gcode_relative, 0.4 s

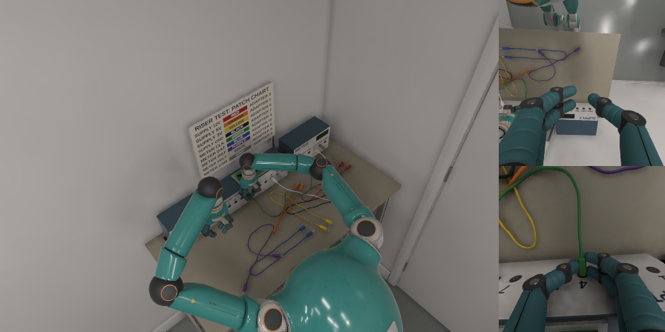R 620 -115 918, 4 0 -100, 1 100 0, 6, tips 0 -11 145, 12 11 147, -12 12 146. L 368 189 1222, 5 1 -100, -1 100 1, 16, tips 0 18 146, 12 -16 146, -12 -16 146. Base. Camera -308 472 2305, 57 -37 -74, -61 -79 -8

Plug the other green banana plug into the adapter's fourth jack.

T1 G91 G1 X0.0 Y0.0 Z0.0 A0.0 B0.0 C0.0 S13.7
T1 M100 (thumb) 0.0 -24.3 11.1
T1 M100 (index) 0.0 20.5 8.3
T1 M100 (middle) 0.0 18.5 7.1
